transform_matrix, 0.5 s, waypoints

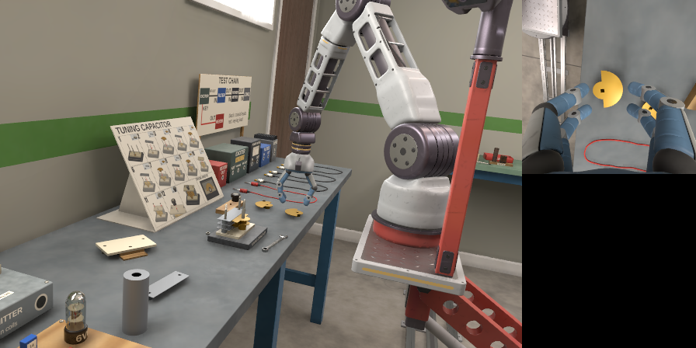R 588 -288 58, 1 0 -100, 98 22 1, 55, tips 18 -36 147, 18 35 147, -18 36 147, -18 -36 147. Base. Camera 282 1070 442, 29 -93 -22, -94 -32 9
matrix: -0.218 0.976 0.008 0.588 0.976 0.218 0.000 -0.288 -0.001 0.008 -1.000 0.058; gripper: 0.055; thumb: 0.018 -0.036 0.147; index: 0.018 0.035 0.147; middle: -0.018 0.036 0.147; ring: -0.018 -0.036 0.147
base: 0.000 0.000 0.000

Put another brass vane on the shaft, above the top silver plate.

matrix: -0.226 0.974 0.004 0.588 0.974 0.226 -0.006 -0.292 -0.006 0.003 -1.000 0.016; index: 0.018 0.036 0.147
